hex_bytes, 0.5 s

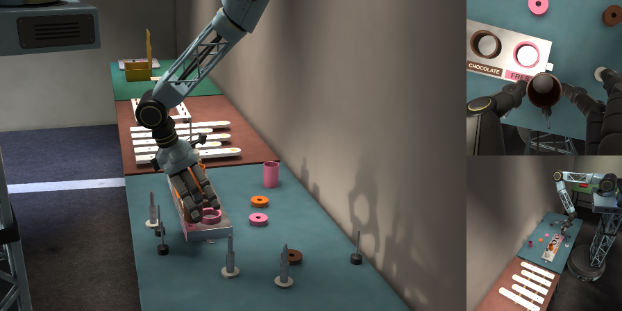R -111 643 1306, 32 94 13, 42 -2 -91, 49, tips 0 -38 176, 30 98 175, 0 34 178, -30 100 174. Camera 1576, 0 37 93, 100 -1 0

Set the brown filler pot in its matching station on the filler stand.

9CF45C7F699680E3DEC688008008008007EA80C8008008008007EF80A
